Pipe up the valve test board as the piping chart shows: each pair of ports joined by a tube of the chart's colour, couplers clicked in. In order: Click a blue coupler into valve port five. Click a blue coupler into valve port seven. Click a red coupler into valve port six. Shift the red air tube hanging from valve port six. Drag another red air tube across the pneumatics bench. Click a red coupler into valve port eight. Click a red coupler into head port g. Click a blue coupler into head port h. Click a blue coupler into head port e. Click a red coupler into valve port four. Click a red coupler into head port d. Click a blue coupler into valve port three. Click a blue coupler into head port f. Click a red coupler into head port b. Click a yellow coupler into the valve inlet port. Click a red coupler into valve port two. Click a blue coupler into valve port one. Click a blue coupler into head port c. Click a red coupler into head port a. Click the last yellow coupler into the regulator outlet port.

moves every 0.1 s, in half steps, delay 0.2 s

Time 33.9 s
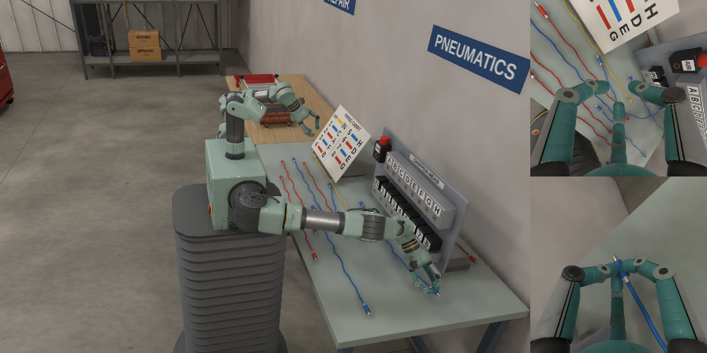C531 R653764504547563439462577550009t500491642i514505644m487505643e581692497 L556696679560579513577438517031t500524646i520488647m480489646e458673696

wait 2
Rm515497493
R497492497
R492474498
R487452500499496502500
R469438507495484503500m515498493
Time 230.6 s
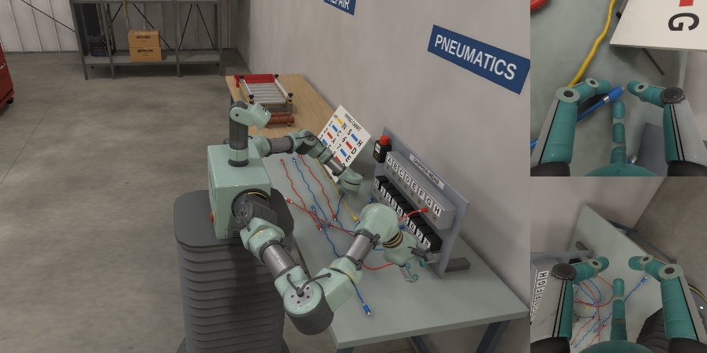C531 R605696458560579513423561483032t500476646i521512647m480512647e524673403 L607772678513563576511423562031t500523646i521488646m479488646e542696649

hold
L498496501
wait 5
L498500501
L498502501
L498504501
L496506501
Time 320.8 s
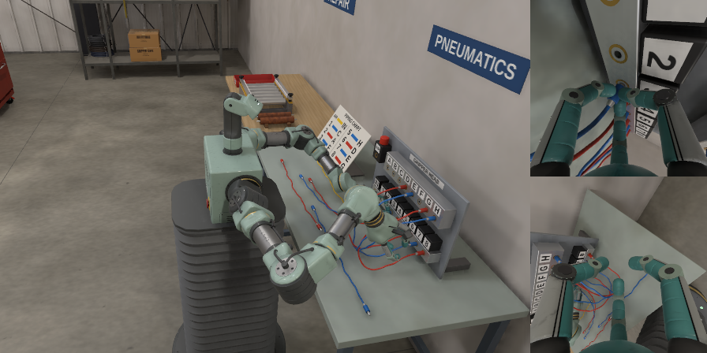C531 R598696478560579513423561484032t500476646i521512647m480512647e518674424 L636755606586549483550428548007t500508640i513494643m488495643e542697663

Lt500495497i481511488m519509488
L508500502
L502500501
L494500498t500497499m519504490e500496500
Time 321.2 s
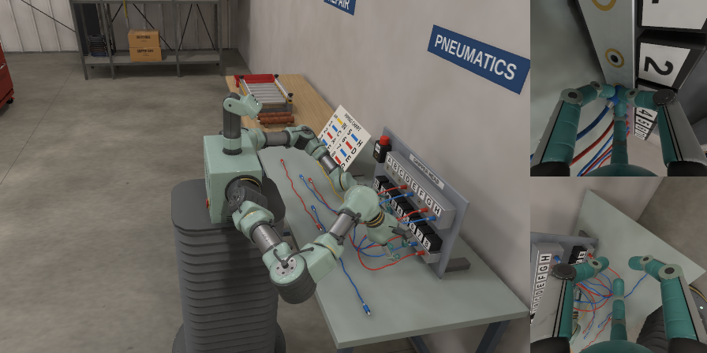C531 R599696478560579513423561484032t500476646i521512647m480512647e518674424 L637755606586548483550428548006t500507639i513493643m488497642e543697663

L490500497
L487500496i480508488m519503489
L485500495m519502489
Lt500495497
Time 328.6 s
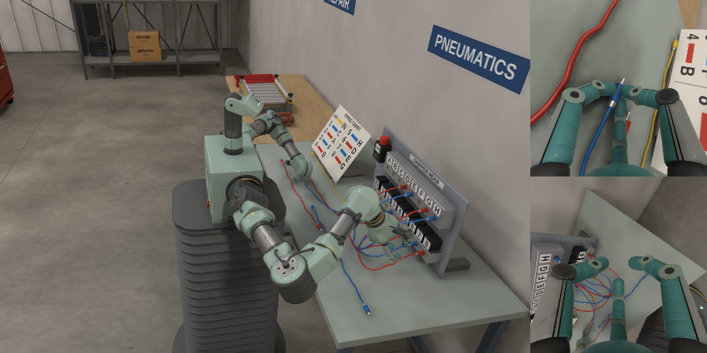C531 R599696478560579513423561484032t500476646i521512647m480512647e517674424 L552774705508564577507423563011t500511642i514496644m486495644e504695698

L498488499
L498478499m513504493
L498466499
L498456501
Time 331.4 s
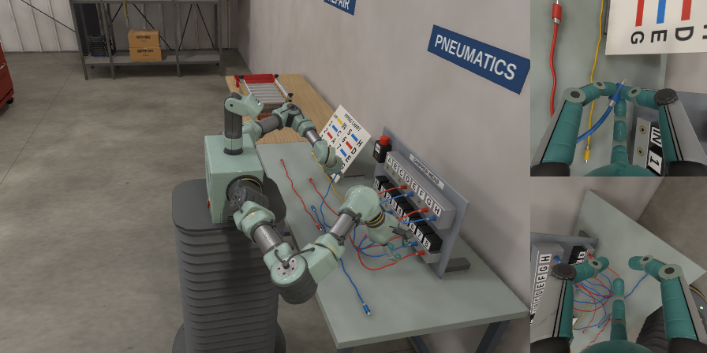C531 R599696478560579513423561484032t500476646i521512647m480512647e517674424 L591739660541569560537428559010t500511642i513496644m486495644e531677679

L555444374499534498500
L551444373499532498500
L545444372501532496500i482501491
L543442371501534496500i487504493m512504493
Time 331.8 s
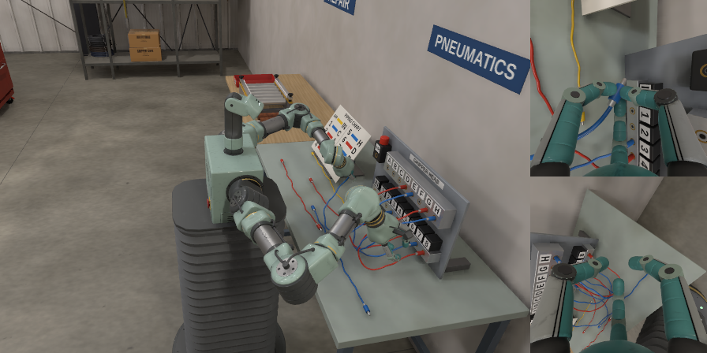C531 R599696478560579513423561484032t500476646i521512647m480512647e517674424 L601731640551569550546428552009t500509641i513496644m487495643e539673669

L537442369501534496500
L534440368501534496500
L528442366501534496500m513503494
L526440366502534494500
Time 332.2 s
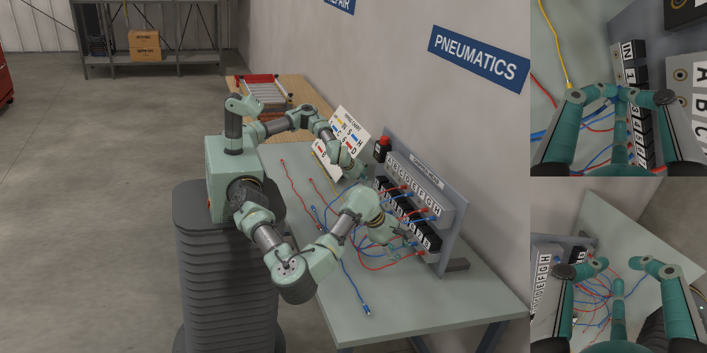C531 R599696478560579513423561484032t500476646i521512647m480512647e517674424 L609723619561568541554427542006t500508641i512498643m487496643e546669657

L520440366502534494500
L518442365502534494500
L514444364504534495500
L516448363504534495500
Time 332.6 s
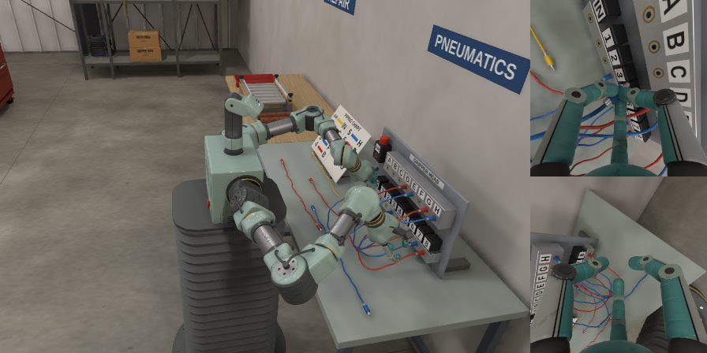C531 R599696478560579513423561484032t500476646i521512647m480512647e517674424 L614714597569566530559425531006t500508641i512498643m488496643e550666644

L525456363504536493500
L539470372505538491500
L553504401507542492500
L567534437507544490500
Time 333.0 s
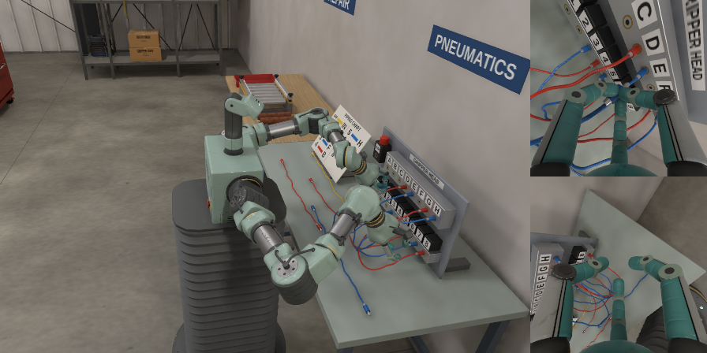C531 R599696478560579513423561484032t500476646i521512647m480512647e517674424 L617706575575564518561423518006t500508641i512498643m488496643e554665630

L580550476505536491500
L585548501502524492500
L576532512
L559520513
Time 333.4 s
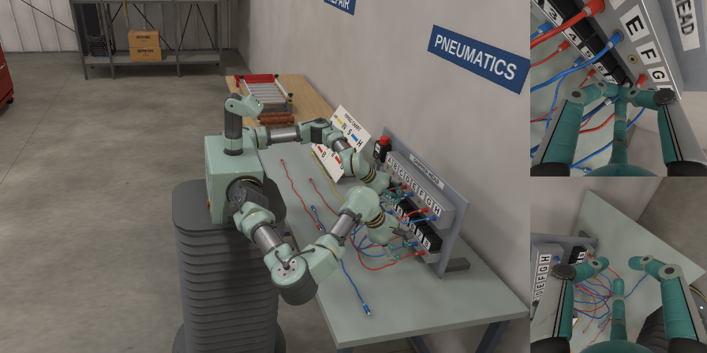C531 R599696478560579513423561484032t500476646i521512647m480512647e518674424 L628711564580560504560420502006t500508641i512498643m488496643e556675627

L534508510m512504493
hold
hold
Li487502494
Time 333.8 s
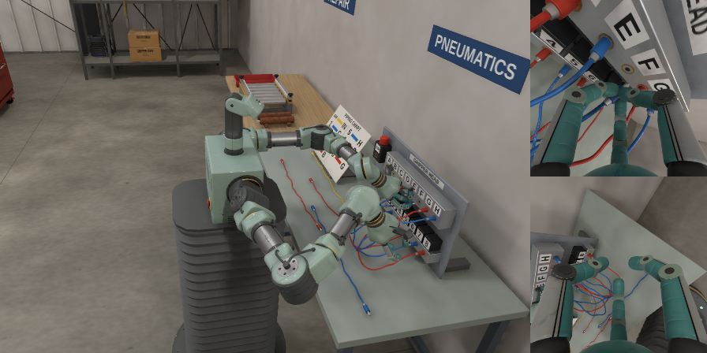C531 R599696478560579513423561484032t500476646i521512647m480512647e517674424 L638714565581559501559419500006t500508641i512498643m487496643e556679626

hold
hold
L498498501
hold
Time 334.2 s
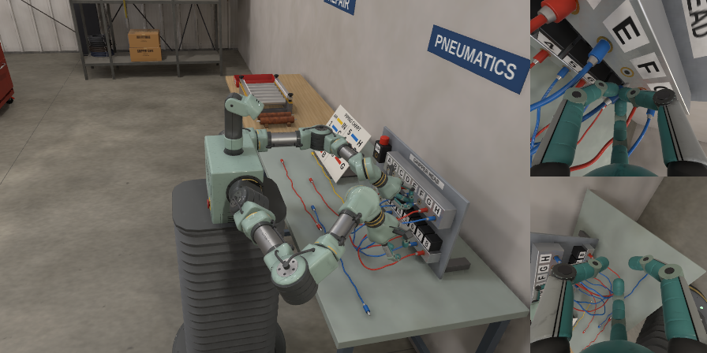C531 R599696478560579513423561484032t500476646i521512647m480512647e517674424 L638714565581559501559419500006t500508641i512499643m487496643e556679627

hold
L498496501499492502500
L498494501499482504500
L498494499498474506500i487501493
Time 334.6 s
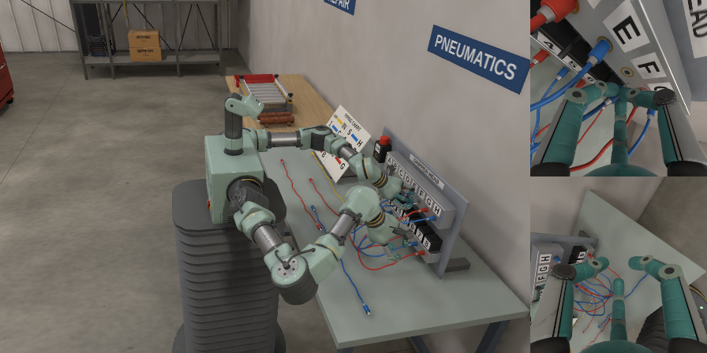C531 R599696478560579513423561484032t500476646i521512647m480512647e517674424 L639714565581559502559419501006t500508641i512499643m487496643e556679626

L498494499498470506500
L499494498498470508500
L498494499498470508500
L500494500498470508500i487502493
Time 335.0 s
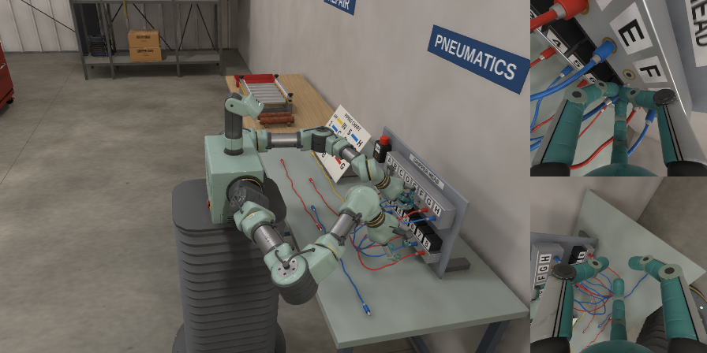C531 R599696478560579513423561484032t500476646i521512647m480512647e517674424 L639714565578562513561421510006t500508641i512499643m487496643e557678619

L499494502498470506500
L500494500498470506500
L500494500498470506500
hold
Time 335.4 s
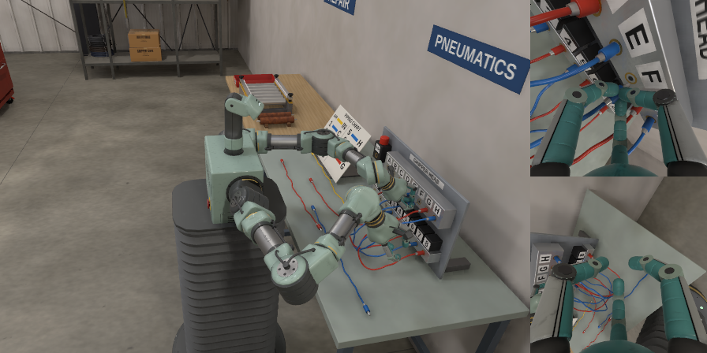C531 R599696478560579513423561484032t500476646i521512647m480512647e517674424 L639714565572565524561424521006t500508641i512499643m487496643e556677610

hold
hold
L495496503500498500500
hold
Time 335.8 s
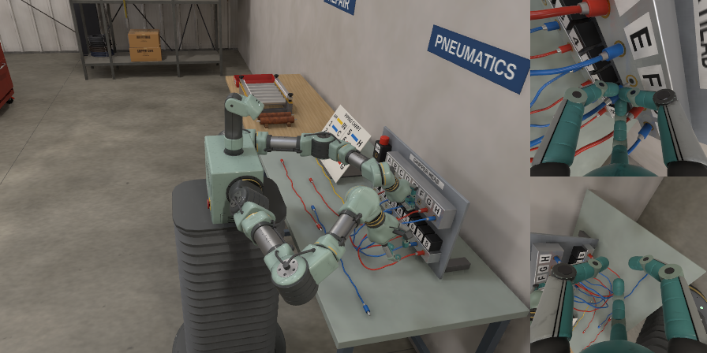C531 R599696478560579513423561484032t500476646i521512647m480512647e518674424 L640714565568567530561425527006t500508641i512499643m487496643e556676604

hold
hold
L501494504498508508500
L504494507498516514500
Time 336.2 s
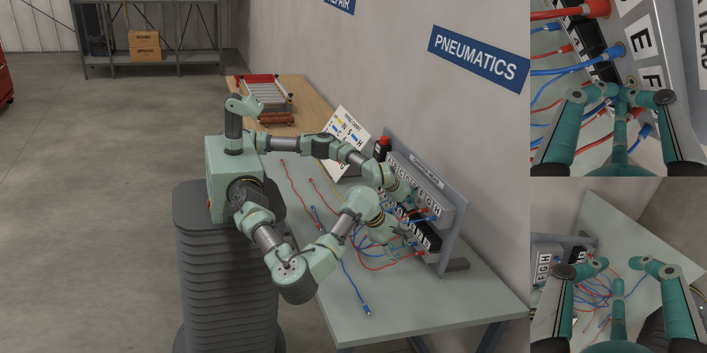C531 R599696478560579513423561484032t500476646i521512647m480512647e518674424 L639714565568567531561425527006t500508641i512499643m487496643e556676603

L505494510497516516500
L506496508
L507496506
L507496504
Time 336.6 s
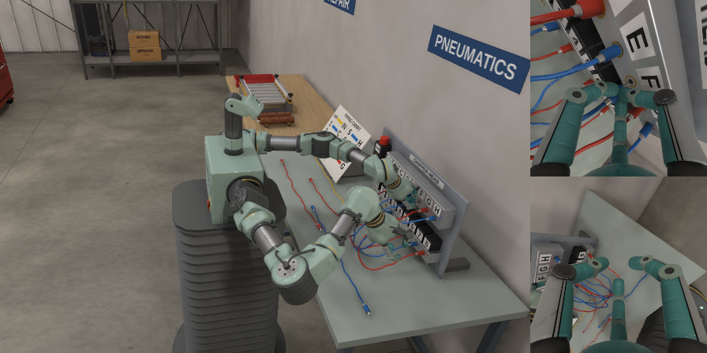C531 R599696478560579513423561484032t500476646i521512647m480512647e518674424 L641713566565572525568430523006t500508641i512499643m487496643e556676605

L505498504
L505498504
L505498506
L505496506
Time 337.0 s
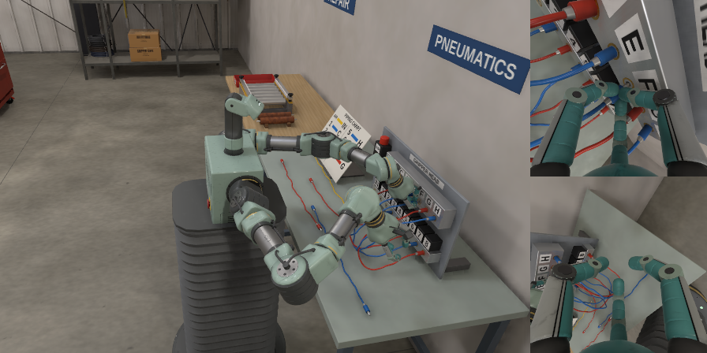C531 R599696478560579513423561484032t500476646i521512647m480512647e517674424 L642714566565572525568431523006t500508641i512499643m487496643e556676604

hold
hold
hold
hold
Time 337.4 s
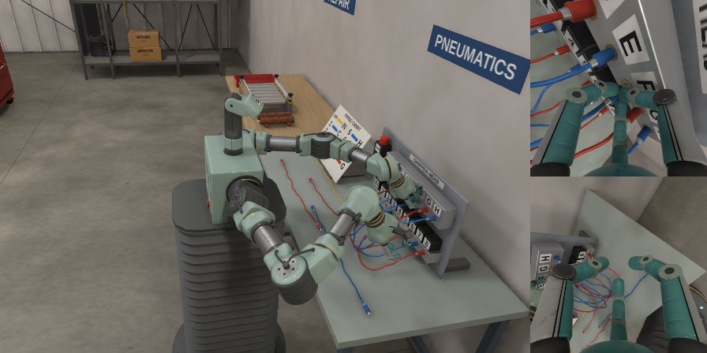C531 R599696478560579513423561484032t500476646i521512647m480512647e518674424 L643713566565572525568431523006t500508641i512498643m488496643e556676603

Lt500497498i484504491m515505491
L502496507499500502500t500495497i481506488m518507489
L508494509498500506500t500494497i480506488m519507488
L512494510
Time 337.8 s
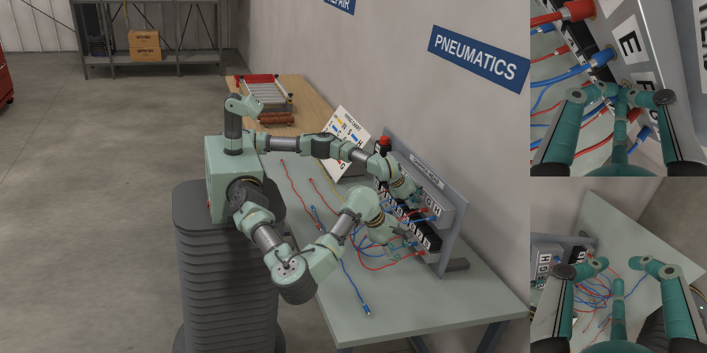C531 R599696478560579513423561484032t500476646i521512647m480512647e518673424 L643713566564572525569431523005t500507640i512498643m488496643e556676603

L514496508499500504500t500496498m519508488
L514498508i480506487
L516498509t500498499
L518500510500500500500i479505487
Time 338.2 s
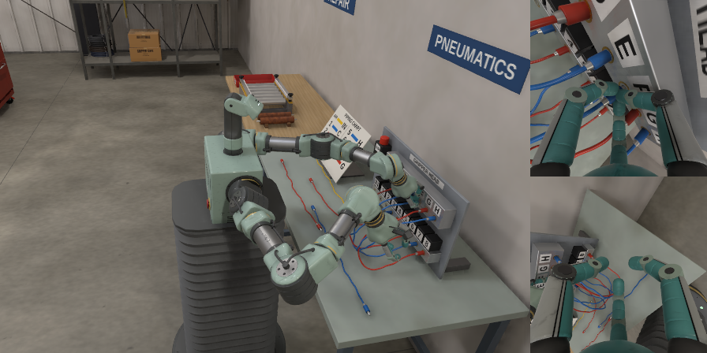C531 R599696478560579513423561484032t500476646i521512647m480512647e518673424 L645713567562574524571433524003t500504638i513499643m489494643e555675599

L518500510
L516500511
L514502510
L508504509t500503501
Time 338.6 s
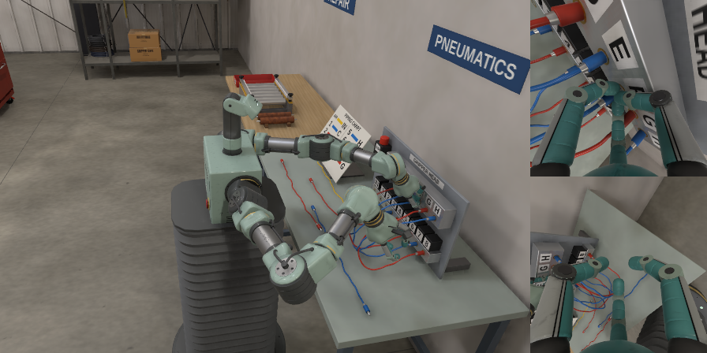C531 R598695478560579513423562484032t500476646i521512647m480512647e518673424 L646712567563574524570433524001t500500637i513501642m490493643e554676596

L502504507
L498504508
L492502506
L488502505
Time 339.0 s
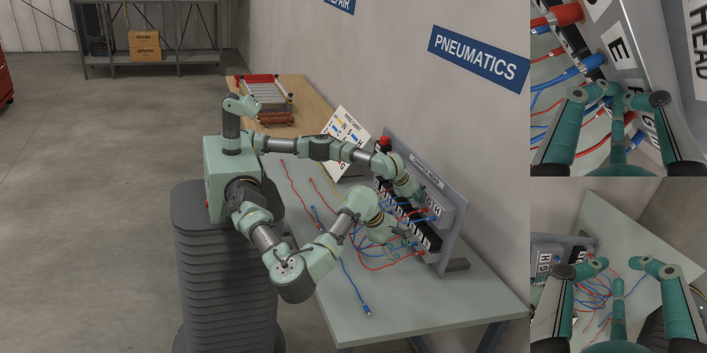C531 R599696478560579513423561484032t500476646i521512647m480512647e518673424 L646713567564573524570432524000t500501636i512503641m490493643e555676597

L488502505
Li481500490
L490500505i481500490
hold
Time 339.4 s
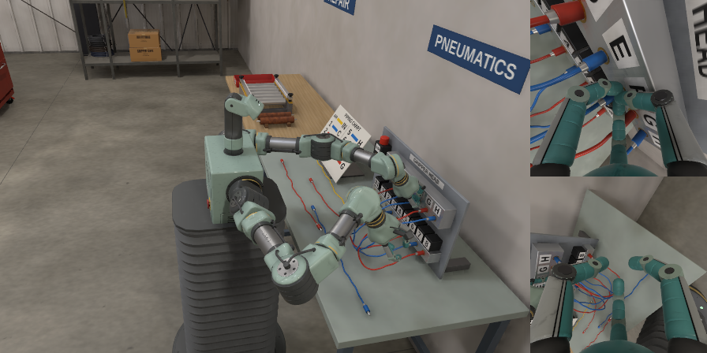C531 R599696478560579513423561484032t500476646i521512647m480512647e518673424 L646713567563574524570433523001t500503637i511505641m490495643e555676600

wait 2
L496498505500500500500i483501490m515507489
L499496504501500498500t500506504i490497496m508503495
Lt500515508i502490503m496496502
L497494503t500520509i510486505m489492504
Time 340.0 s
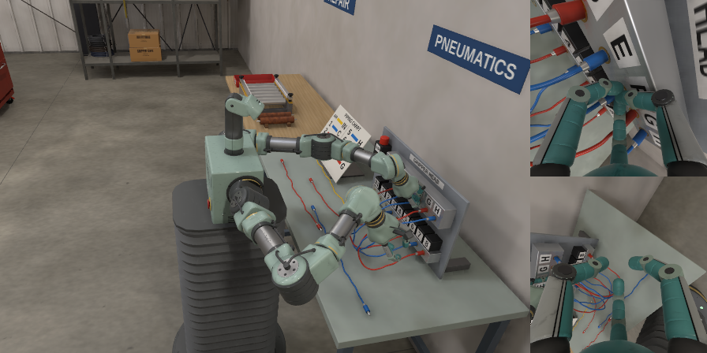C531 R599696478560579513423561484032t500476646i521512647m480512647e518674424 L646713567563574524570433523002t500503637i512505641m490496642e555675600

L494492505t500521509i510487505m489492504
L493490504501502498500t500518506i507488503
L486486504503506490500t500519506i503493501m497498501
L475484505504514480500t500520506i500497500
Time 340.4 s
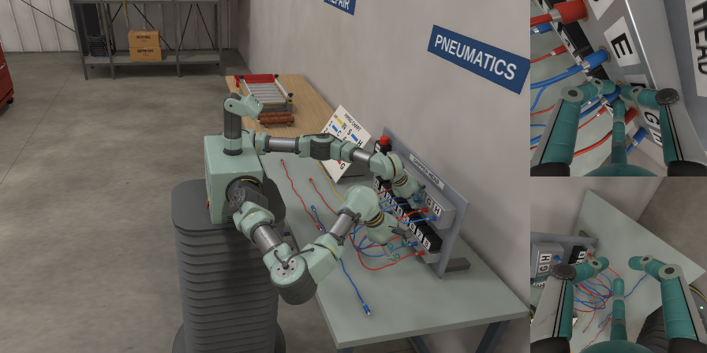C531 R599696478560579513423561484032t500476646i521512647m480512647e518673424 L645712566563574524570432523023t500514643i521491646m480489646e555676600

L463486505504518472500t500520506
L455490503505520468500t500518505
L461494503503516476500
Lt500506501
